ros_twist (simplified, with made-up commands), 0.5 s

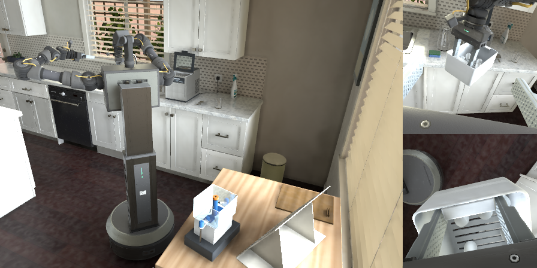R 608 10 461, 1 10 -99, 100 -2 1, 59. L 465 239 615, 51 -84 -21, -86 -52 0, 110. Base. Camera -1875 306 1016, 83 -37 -42, -39 -92 4

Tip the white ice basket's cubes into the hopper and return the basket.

right_twist: {linear: {x: 0.001, y: -0.001, z: 0.000}, angular: {x: 0.00, y: 0.00, z: 0.00}}
right_gripper: {position: 0.045}
left_twist: {linear: {x: 0.001, y: -0.002, z: 0.000}, angular: {x: 0.00, y: 0.00, z: 0.00}}
left_gripper: {position: 0.110}
cmd_vel: {linear: {x: -0.225, y: 0.024}, angular: {z: -0.441}}
